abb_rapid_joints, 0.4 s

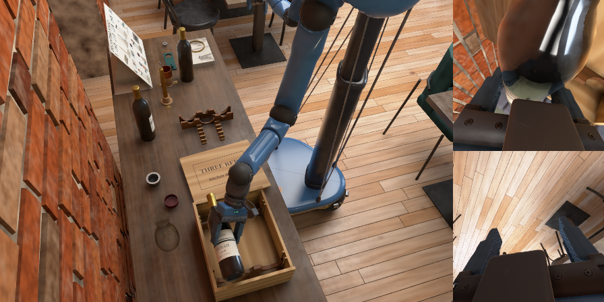R joints 41 15 97 -11 -108 -116, 398 -543 161, -7 -18 -98, 95 -31 -1, 91. L joints 74 21 80 -9 -59 -122, 226 832 169, 5 68 -73, -75 -46 -47, 73. Torso joints 791. Base. Camera 102 1297 1264, 15 -59 -79, -97 -25 0
T_ROB_R: MoveAbsJ [40.9,15.3,96.6,-10.9,-107.6,-116.3], vmax, fine, tool0;
T_ROB_R: g_MoveTo 91.0;
T_ROB_L: MoveAbsJ [73.8,20.8,80.3,-9.5,-59.2,-121.9], vmax, fine, tool0;
T_ROB_L: g_MoveTo 73.2;
Set_torso [791.2];
Set_base [0.0,0.0,0.0];

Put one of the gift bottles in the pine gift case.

T_ROB_R: MoveAbsJ [41.1,15.4,96.3,-10.8,-107.4,-116.4], vmax, fine, tool0;
T_ROB_L: MoveAbsJ [73.3,20.2,76.0,-11.0,-53.6,-120.2], vmax, fine, tool0;
T_ROB_L: g_MoveTo 63.2;
Set_base [-0.1,0.1,0.0];
